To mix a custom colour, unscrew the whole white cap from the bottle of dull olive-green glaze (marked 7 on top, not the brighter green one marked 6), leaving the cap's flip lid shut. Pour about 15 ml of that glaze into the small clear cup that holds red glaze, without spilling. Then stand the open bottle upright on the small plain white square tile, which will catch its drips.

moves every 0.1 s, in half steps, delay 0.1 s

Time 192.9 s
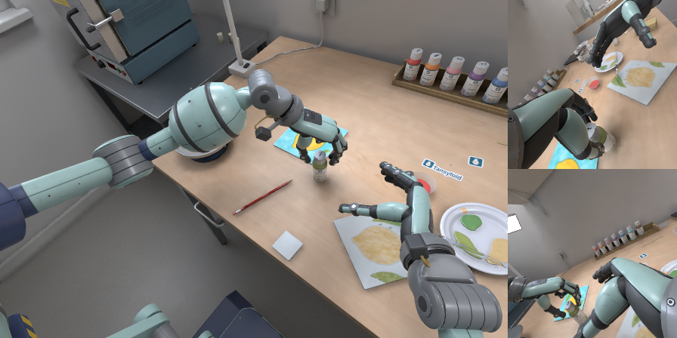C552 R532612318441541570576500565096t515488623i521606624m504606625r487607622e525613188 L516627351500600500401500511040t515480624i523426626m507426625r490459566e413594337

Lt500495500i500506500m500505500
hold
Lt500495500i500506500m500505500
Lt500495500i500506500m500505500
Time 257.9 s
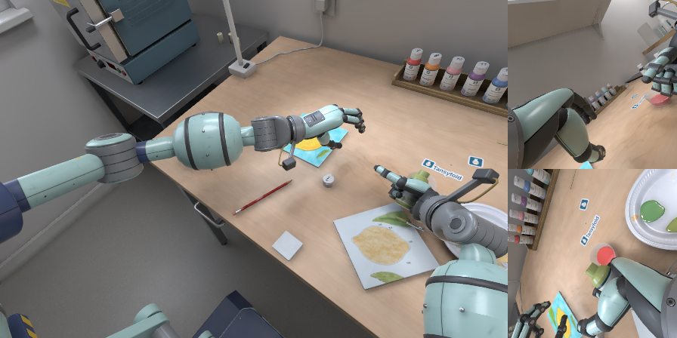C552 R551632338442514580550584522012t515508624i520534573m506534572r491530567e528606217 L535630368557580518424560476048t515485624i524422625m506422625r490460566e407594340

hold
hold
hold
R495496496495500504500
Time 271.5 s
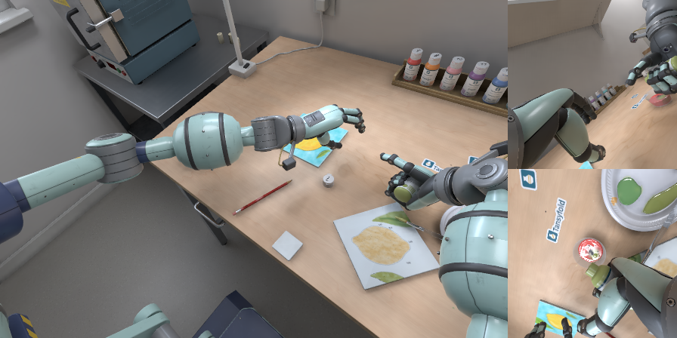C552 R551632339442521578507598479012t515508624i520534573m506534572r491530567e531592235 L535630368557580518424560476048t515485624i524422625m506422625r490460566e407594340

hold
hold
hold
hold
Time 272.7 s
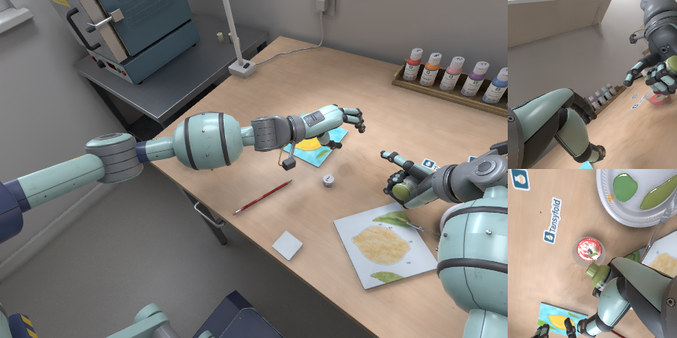C552 R551631340444522580502597476012t515508624i520534573m506534572r491530567e530591236 L535630368557580518424560476048t515485624i524422625m506422625r490460566e407594340

hold
hold
hold
hold
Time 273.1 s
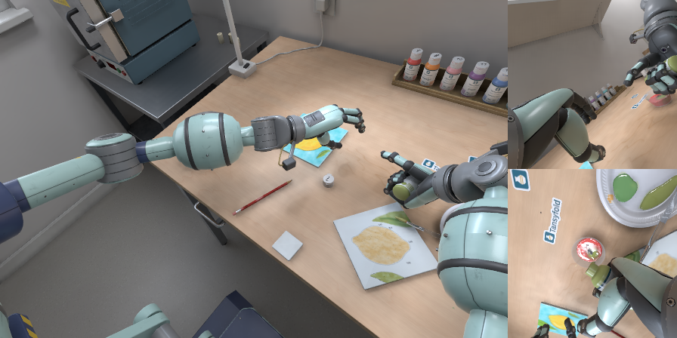C552 R551631340444522580503597476012t515508624i520534573m506534572r491530567e530591236 L535630368557580518424560476048t515485624i524422625m506422625r490460566e407594340

hold
hold
hold
hold
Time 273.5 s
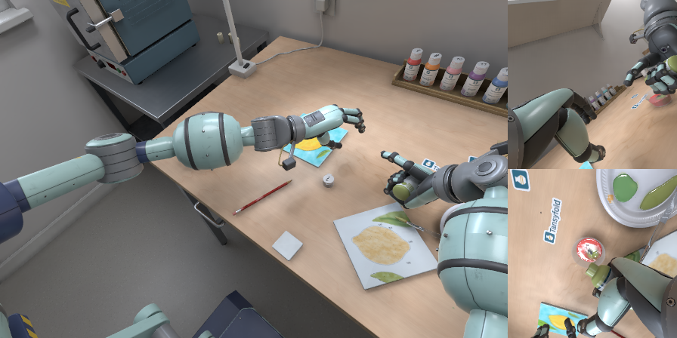C552 R551631340444522580503597476012t515508624i520534573m506534572r491530567e530591236 L535630368557580518424560476048t515485624i524422625m506422625r490460566e407594340

hold
hold
hold
hold
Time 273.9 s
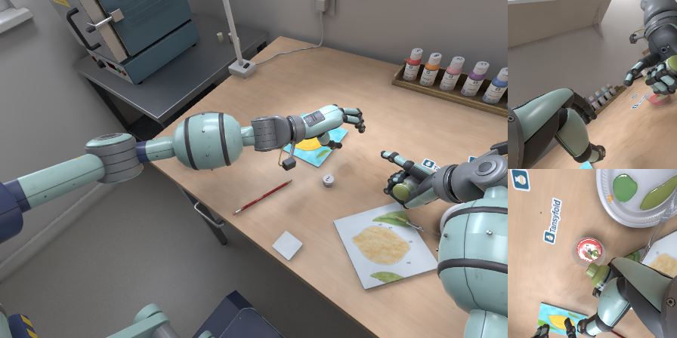C552 R551631340444522580503597476012t515508624i520534573m506534572r491530567e530591236 L535630368557580518424560476048t515485624i524422625m506422625r490460566e407594340

R496494498498504504500
R497492500495508506500
R496492498496506505500
R495496496
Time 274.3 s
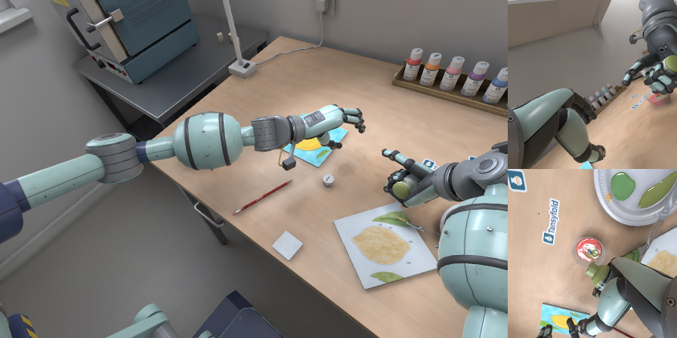C552 R551631341446522582499596474012t515508624i520534573m506534572r491530567e530590237 L535630368557580518424560476048t515485624i524422625m506422625r490460566e407594340

hold
hold
hold
hold
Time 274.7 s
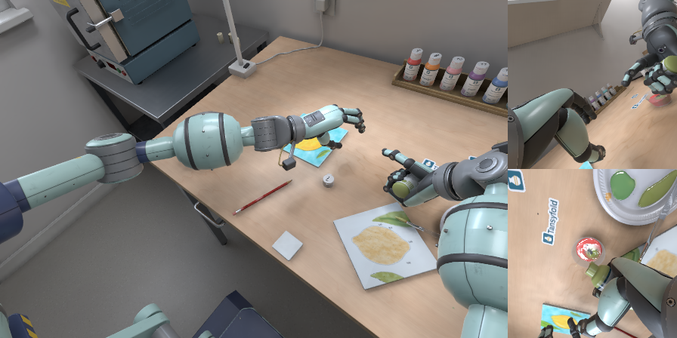C552 R551631341446521582498596474012t515508624i520534573m506534572r491530567e530590237 L535630368557580518424560476048t515485624i524422625m506422625r490460566e407594340

hold
hold
hold
hold
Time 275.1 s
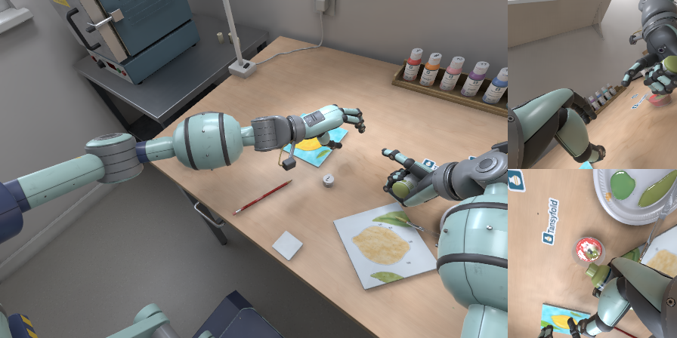C552 R551631341446521582498596474012t515508624i520534573m506534572r491530567e530590237 L535630368557580518424560476048t515485624i524422625m506422625r490460566e407594340

hold
hold
hold
hold
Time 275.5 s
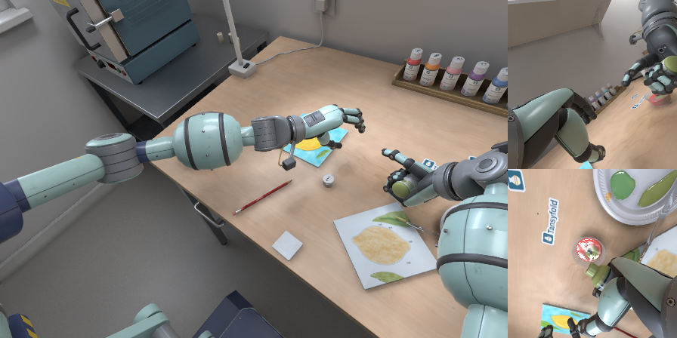C552 R551631341446521582498596474012t515508624i520534573m506534572r491530567e530590237 L535630368557580518424560476048t515485624i524422625m506422625r490460566e407594340

hold
hold
R495494496498506504500
R496494498495510506500
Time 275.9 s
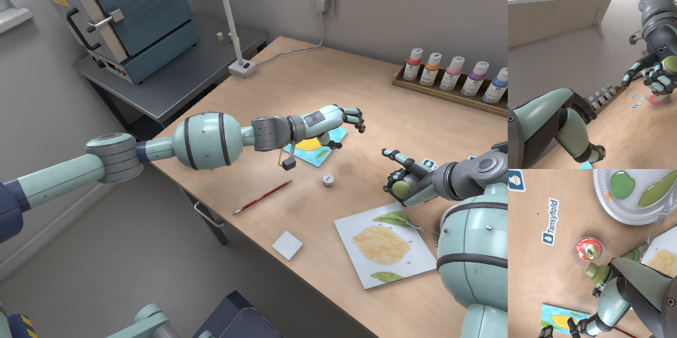C552 R551631341447521582498596473012t515508624i520534573m506534572r491530567e530590237 L535630368557580518424560476048t515485624i524422625m506422625r490460566e407594340

R496494498496506505500
hold
hold
hold
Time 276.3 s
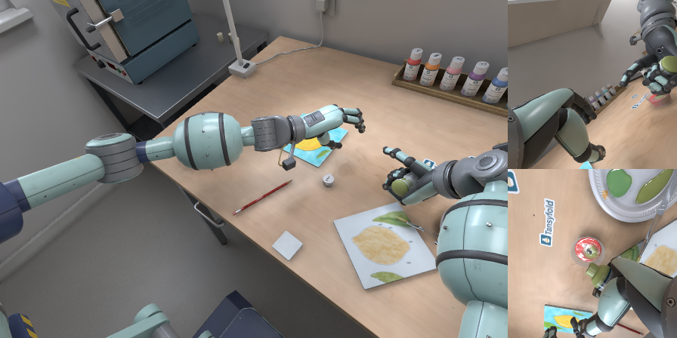C552 R551631342449521583494596472012t515508624i520534573m506534572r491530567e530590238 L535630368557580518424560476048t515485624i524422625m506422625r490460566e407594340

hold
hold
hold
hold
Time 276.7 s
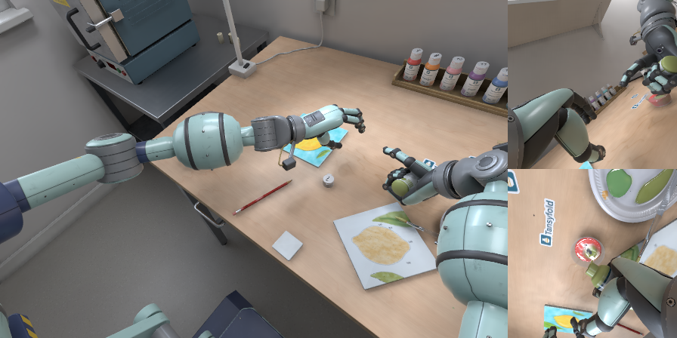C552 R551631342449521583494596472012t515508624i520534573m506534572r491530567e530590238 L535630368557580518424560476048t515485624i524422625m506422625r490460566e407594340

hold
hold
hold
hold
